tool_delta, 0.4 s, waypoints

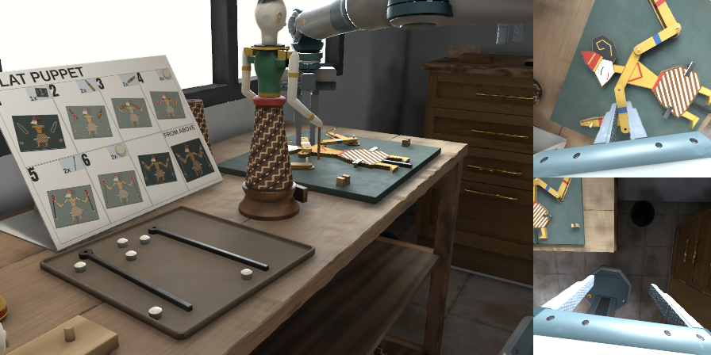R 645 80 1438, 0 100 0, 65 0 76, 128. L 90 297 1205, 0 100 0, 100 0 3, 20. Base. Camera 365, 0 31 95, 100 0 0

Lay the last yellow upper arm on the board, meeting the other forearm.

R500500500 L499500509500500500480 B500500500
